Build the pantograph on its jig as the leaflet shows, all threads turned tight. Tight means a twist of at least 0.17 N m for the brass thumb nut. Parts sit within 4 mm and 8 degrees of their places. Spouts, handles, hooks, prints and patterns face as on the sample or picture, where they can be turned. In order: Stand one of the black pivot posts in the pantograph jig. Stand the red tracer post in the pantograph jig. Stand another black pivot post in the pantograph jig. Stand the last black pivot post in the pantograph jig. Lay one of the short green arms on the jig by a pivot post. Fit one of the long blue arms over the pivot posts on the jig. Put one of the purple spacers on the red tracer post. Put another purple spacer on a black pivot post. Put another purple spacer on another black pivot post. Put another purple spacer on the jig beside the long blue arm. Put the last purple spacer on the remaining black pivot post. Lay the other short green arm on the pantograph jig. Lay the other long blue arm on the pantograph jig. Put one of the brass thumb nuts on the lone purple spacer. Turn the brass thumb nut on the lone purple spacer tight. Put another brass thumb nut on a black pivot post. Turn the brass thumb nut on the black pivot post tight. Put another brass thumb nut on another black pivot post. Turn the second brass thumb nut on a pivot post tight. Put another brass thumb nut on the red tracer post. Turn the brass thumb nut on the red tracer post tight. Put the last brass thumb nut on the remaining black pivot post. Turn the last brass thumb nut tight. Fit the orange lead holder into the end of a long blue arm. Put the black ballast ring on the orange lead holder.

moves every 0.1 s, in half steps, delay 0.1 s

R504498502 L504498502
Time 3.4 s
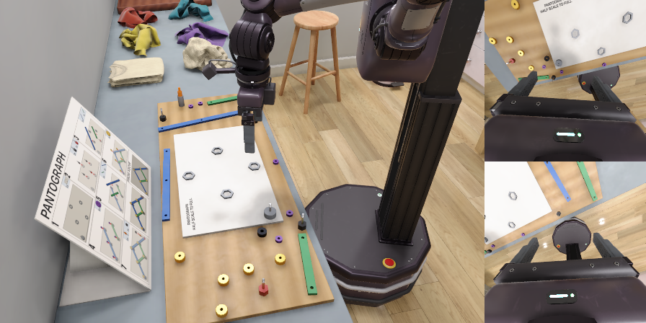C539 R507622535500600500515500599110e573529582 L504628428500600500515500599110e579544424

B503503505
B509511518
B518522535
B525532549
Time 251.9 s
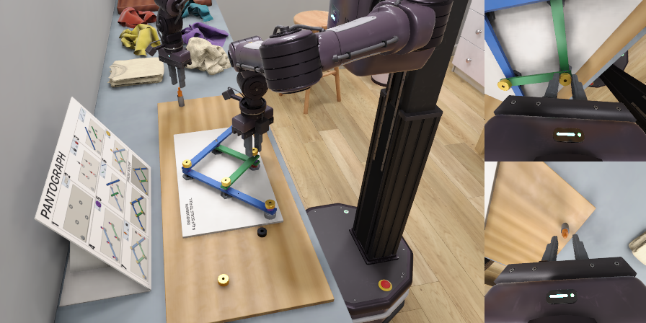C539 R439666557500600500422500562029e499564589 L503672468500600500572500569023e521573403

L503502497497500486500
L503502500506500494500
L501498499514500509500
L501496499508500517500
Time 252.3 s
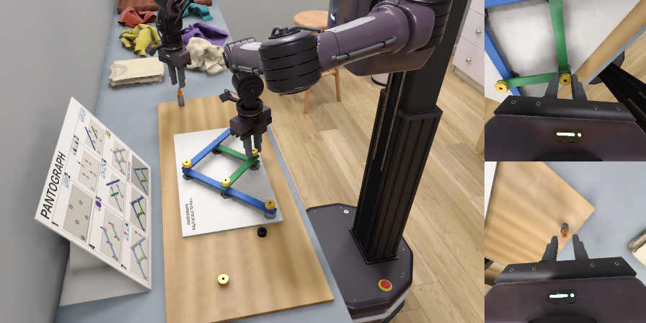C539 R438666558500600500422500562029e499564589 L503672468504600502572495569023e521573403

L501498499496500518500
L503500500486498508500
L501500501480498494500
L500498500490500490500
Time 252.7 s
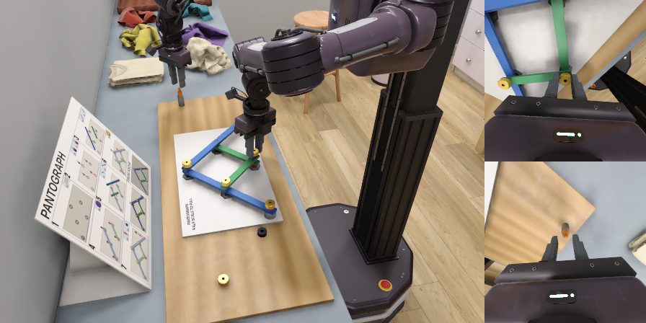C539 R439666557500600500422500562029e499564589 L503672468497600496572505570023e520573405

L501498499507500493500
L503502497513500499500
L503508497
L501510499
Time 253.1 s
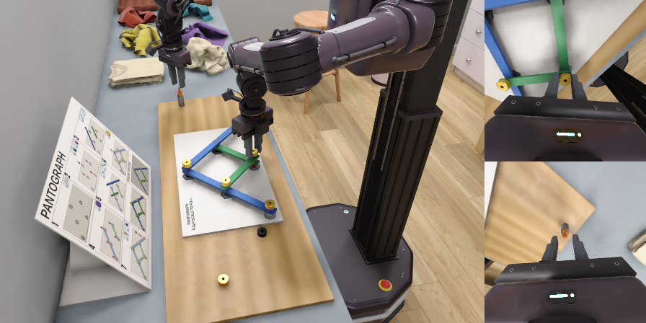C539 R439666557500600500422500562029e499564589 L503673467500600500572500570023e521574403

L501510501
hold
hold
hold
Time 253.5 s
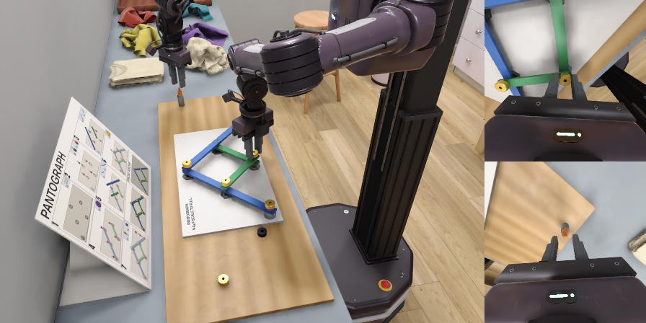C539 R439666557500600500422500562029e499564589 L503673467500600500572500569023e521574403

L501506499500544500500e494486508
L503506500500590500500
L503506500500606503500
L503506500501606501500
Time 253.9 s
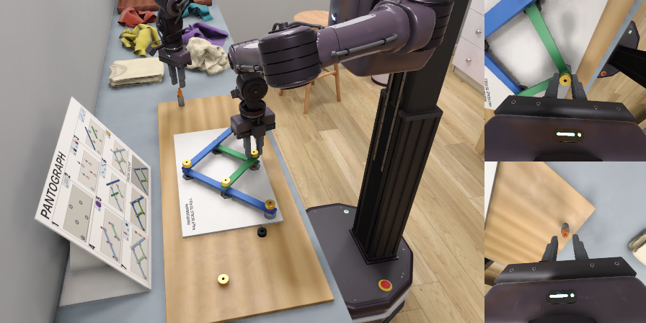C539 R439666557500600500422500562029e499564589 L503673467501600500594500533023e520571404

L503506500500606500500e493474513
L503506500501606501500
L503504500501608501500
L503504500501608501500e494472517
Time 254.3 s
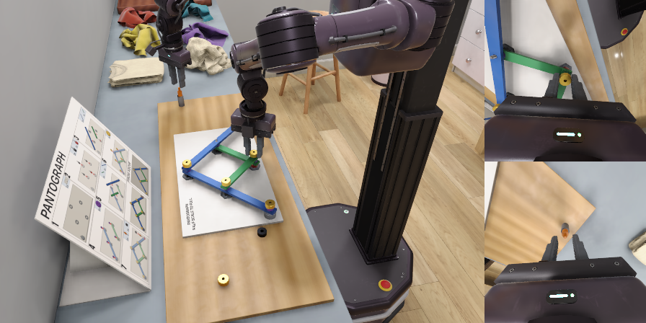C539 R439666557500600500422500562029e499564589 L503674467500600500589500455023e519566406

L503504500501608501500
L503504500501608501500
L503504500501606501500
L501504499501606501500e499492507
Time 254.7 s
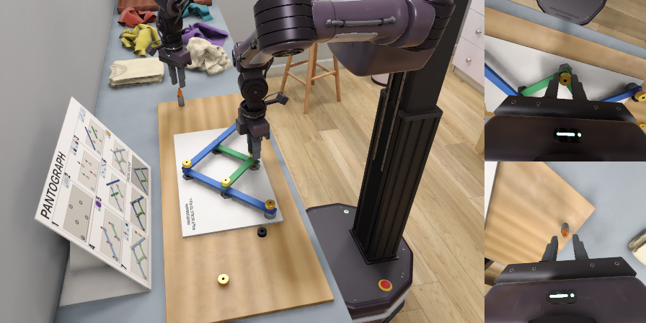C539 R439666557500600500422500562029e499564589 L503674467500600500528500404023e518560410

L501504499500608500500e500506494
L501502499500608500500
L501502499503606500500e500504500
L501502499503606500500e501506496
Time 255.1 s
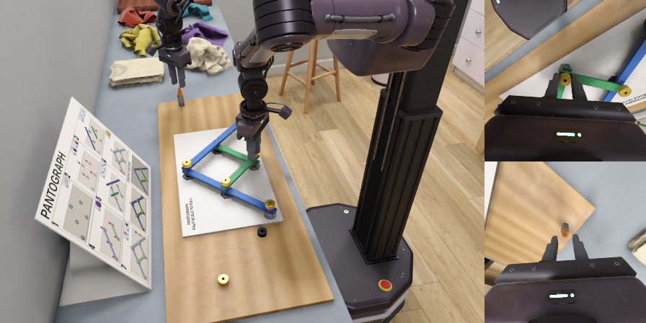C539 R439666557500600500422500562029e499564589 L503674467500600499450500413023e518558411

L501502499501606501500e500506500
L503502500500608500500e499502501
L501502499500608500500
L501502499500606500500
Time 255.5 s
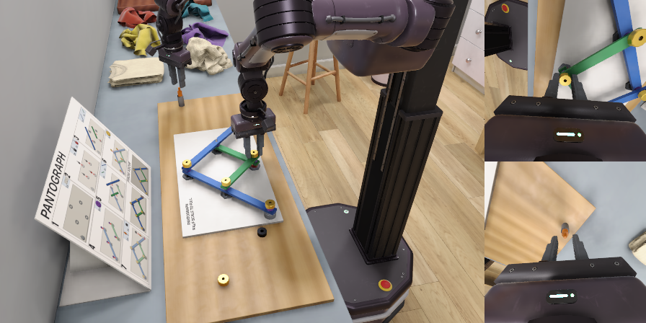C539 R439666557500600500422500562029e499564589 L503674467500600500403500476023e518558411

L501500499500606500500
L501500499500608500500e497494511
L501500499500606500500
L501500499500598500500
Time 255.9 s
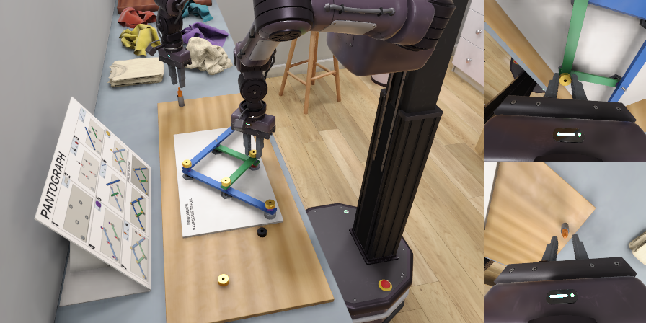C539 R439666557500600500422500562029e499564589 L503674467500600500416500554023e518554414

L501500499500560500500
L501500499500520500500
hold
L503500497500500500500
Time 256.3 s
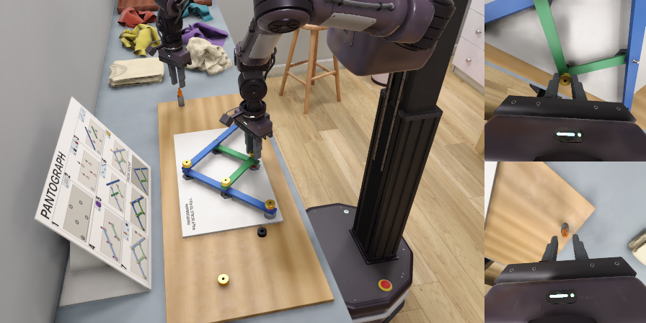C539 R439666557500600500422500562029e499564589 L503674467500600500441500581023e517551416

L503500497500500500510
L501500499500500500508
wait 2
L504500499500492500500
L504498499500456500500
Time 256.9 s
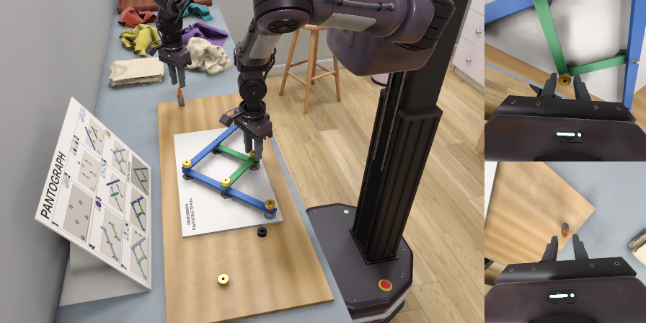C539 R439666557500600500422500562029e499564589 L503674467500600500441500581031e517552416

L503498500500418500500
L501500499500402500500
L503500497500398500500
L503498500500398500500
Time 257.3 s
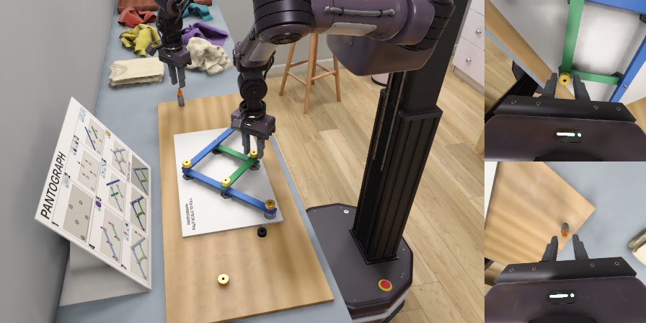C539 R439666557500600500422500562029e499564589 L503674467500600500409500541031e518556412

L503498500500398500500
L501500499500398500500e503524486
L501500499500398500500
L501498499499398501500
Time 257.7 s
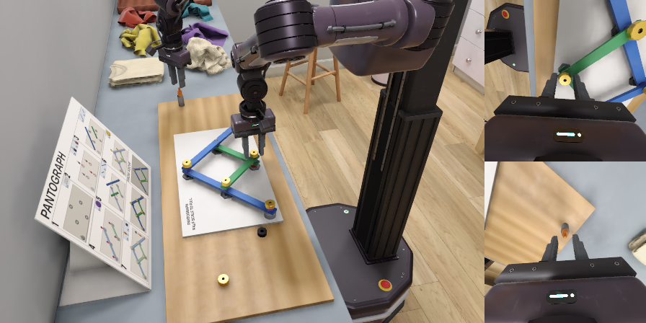C539 R439666557500600500422500562029e499564589 L503674467501600500406501465031e519562408

L501498499499398501500
L503498500500398500500
Re496502493 L504500499500398500500e504524490
L504500499500396500500
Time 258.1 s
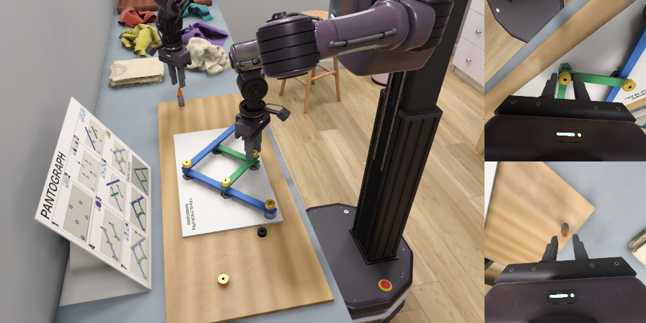C539 R439666557500600500422500562029e499564589 L503673467500600500458500409031e520568405

L503498500500398500500
L501498499500398500500
L501500499499398501500e503518494
L501500499499398501500
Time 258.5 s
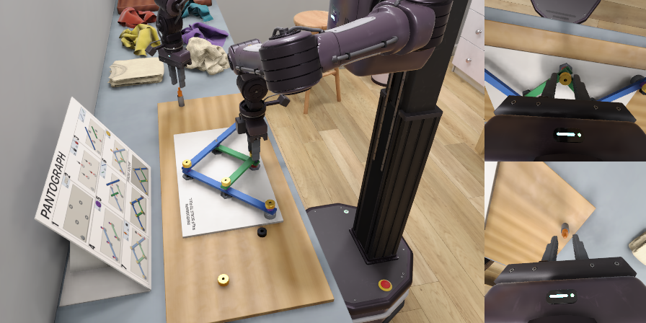C539 R439666557500600500422500562029e499564589 L503673467500600500535500406031e521574403

L503498500500398500500
L504498499500398500500e500500500
L503498497500398500500
L501498499500398500500e500502500
